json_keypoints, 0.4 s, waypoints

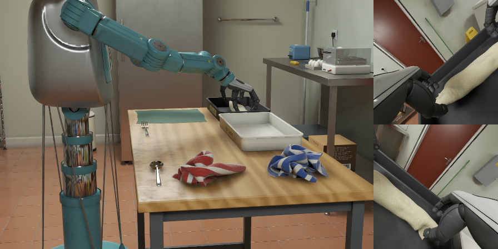R 677 -99 47, 13 6 -99, 99 -6 12, 43, tips 15 18 125, 21 75 125, 4 75 125. L 678 135 46, 15 -7 -99, -99 3 -15, 43, tips 15 -17 124, 21 -75 125, 4 -76 125. Base. Camera 179 -2159 437, 12 97 -21, 99 -13 -1
{"right": {"points": [661.5, -106.0, 165.6, 645.5, -97.3, 42.9, 707.6, -101.3, 50.5], "thumb": [15.2, 17.5, 124.7], "index": [21.1, 75.3, 125.4], "middle": [4.5, 75.1, 125.1]}, "left": {"points": [660.2, 143.3, 164.9, 646.6, 135.9, 41.7, 709.0, 133.8, 51.2], "thumb": [14.7, -17.4, 124.4], "index": [21.1, -75.4, 125.3], "middle": [4.1, -75.6, 125.4]}, "base": [0.0, 0.0, 0.000]}

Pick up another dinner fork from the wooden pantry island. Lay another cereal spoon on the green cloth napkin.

{"right": {"points": [658.8, -110.2, 190.9, 639.7, -101.7, 68.6, 702.2, -105.6, 74.8], "thumb": [15.1, 17.8, 124.7], "index": [21.2, 75.1, 125.5], "middle": [4.5, 74.5, 125.3]}, "left": {"points": [658.7, 149.1, 190.2, 642.4, 141.5, 67.5, 704.6, 139.4, 75.4], "thumb": [14.8, -18.5, 124.4], "index": [21.0, -76.2, 125.2], "middle": [4.1, -75.5, 125.4]}, "base": [0.2, 0.6, 0.000]}
